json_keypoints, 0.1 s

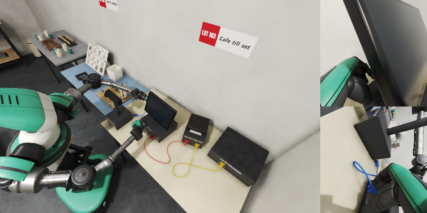R 558 218 48, 38 41 -83, -67 74 7, 6, tips 16 32 123, 16 62 124, 6 45 62, -10 43 56, -22 42 51. L 678 370 107, 48 -47 -74, -87 -22 -43, 13, tips 15 -27 124, 15 -67 125, 7 -43 74, -10 -40 66, -22 -39 59. Base. Camera 712 -384 963, -2 68 -74, 100 5 2
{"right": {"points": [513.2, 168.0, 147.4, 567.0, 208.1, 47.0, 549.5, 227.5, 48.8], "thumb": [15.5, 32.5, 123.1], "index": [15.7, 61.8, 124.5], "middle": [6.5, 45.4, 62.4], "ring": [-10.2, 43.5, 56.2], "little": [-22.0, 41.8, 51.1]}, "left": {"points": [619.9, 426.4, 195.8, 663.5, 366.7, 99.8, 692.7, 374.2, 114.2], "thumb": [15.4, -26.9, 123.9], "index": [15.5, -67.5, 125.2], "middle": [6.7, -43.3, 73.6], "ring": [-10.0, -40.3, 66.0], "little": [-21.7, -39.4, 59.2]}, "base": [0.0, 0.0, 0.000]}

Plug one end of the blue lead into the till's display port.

{"right": {"points": [518.3, 171.9, 146.2, 569.8, 214.2, 45.8, 556.4, 229.0, 47.2], "thumb": [20.5, 63.5, 109.0], "index": [21.3, 31.8, 110.4], "middle": [6.5, 45.5, 62.4], "ring": [-10.3, 43.7, 56.1], "little": [-21.6, 41.8, 51.2]}, "left": {"points": [622.2, 425.3, 178.7, 654.5, 363.8, 77.0, 703.2, 375.9, 100.2], "thumb": [5.3, -5.0, 124.6], "index": [15.4, -67.3, 125.1], "middle": [6.6, -43.3, 73.5], "ring": [-10.0, -40.3, 65.7], "little": [-21.4, -39.4, 59.4]}}
